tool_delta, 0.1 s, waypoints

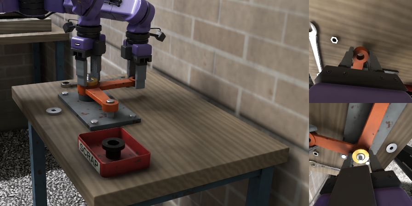R -167 379 1167, 0 100 0, -50 0 -86, 49. L -36 406 1241, 0 100 0, 49 0 -87, 42. Base. Camera 450, 2 35 93, 100 -5 0

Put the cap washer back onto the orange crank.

R500500502500500500490 L500500498499499500490 B501500500
